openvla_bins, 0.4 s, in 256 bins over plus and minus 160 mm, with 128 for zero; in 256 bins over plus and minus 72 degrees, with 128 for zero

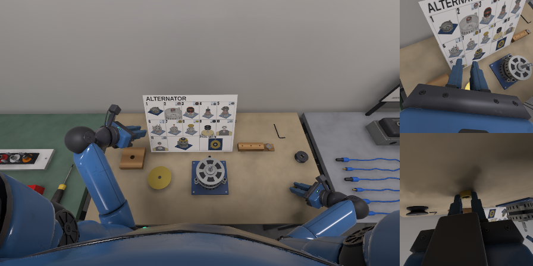R 435 250 823, -44 -3 90, -75 56 -35, 23. L -229 -6 693, 42 -11 90, 81 50 -31, 20. Base. Camera 849, 0 -54 -84

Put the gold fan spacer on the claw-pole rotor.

128 121 123 128 128 128 0 128 128 128 128 128 128 55 128 128 128
